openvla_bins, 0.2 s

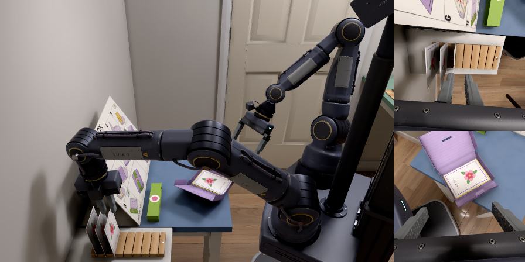R 179 57 1242, -47 86 19, -59 -46 67, 110. L -250 220 938, 11 83 55, 99 -9 -6, 18. Base. Camera 880, 1 -83 -56

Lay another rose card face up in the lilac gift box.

128 128 128 128 128 128 255 124 139 133 129 125 130 42 128 128 128
